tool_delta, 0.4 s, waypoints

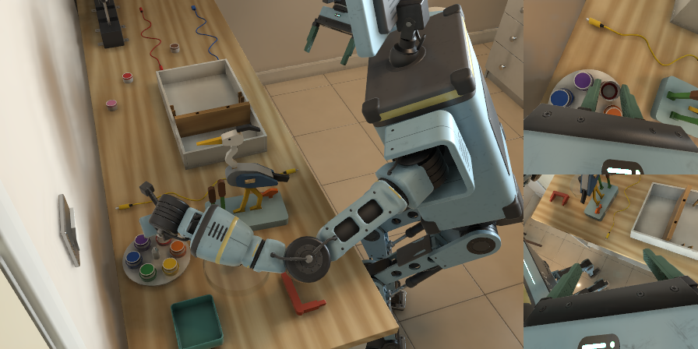R 179 782 1281, -37 77 -52, -80 2 60, 110. L -259 1007 840, -27 81 53, 90 1 44, 35. Base. Camera 1079, 0 70 71, 100 0 0

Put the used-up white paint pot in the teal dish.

R500500500 L474497423510499486497 B500500500
